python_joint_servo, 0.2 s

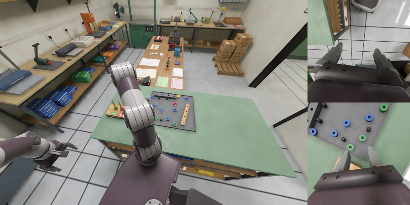R joints 40 20 34 111 -64 35 -29, 222 -471 125, -34 -38 -86, -76 65 2, 53. L joints -25 36 -8 108 0 44 31, 435 13 212, 0 0 -100, -11 99 0, 94. Torso joints 751. Base. Head -65 50. Camera -25 -72 802, 27 -58 -77, -90 -43 0
right.servo_j([0.692, 0.349, 0.589, 1.935, -1.117, 0.605, -0.512])
right.gripper.move(0.053)
left.servo_j([-0.436, 0.629, -0.140, 1.883, 0.006, 0.768, 0.545])
left.gripper.move(0.094)
torso.move(0.751)
base.move(0.000, 0.000, 0.000)
head.move(-1.131, 0.873)

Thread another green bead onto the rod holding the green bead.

right.servo_j([0.799, 0.429, 0.662, 1.842, -1.191, 0.627, -0.364])
